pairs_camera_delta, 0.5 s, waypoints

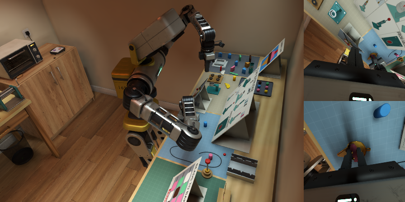R 210 163 1271, 12 76 63, 88 21 -42, 17. L 314 -181 1277, 12 76 63, 10 63 -77, 0. Base. Camera 982, -12 -76 -64

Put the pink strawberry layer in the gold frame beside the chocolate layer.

R: position x=+0 y=+2 z=+2 rotation rx=+0.1 ry=+0.2 rz=+0.0 grip=-17 | L: position x=+0 y=+0 z=-1 rotation rx=-0.1 ry=+0.3 rz=-0.4 grip=+5 | base forward=+0 left=+0 turn_left=+0.0
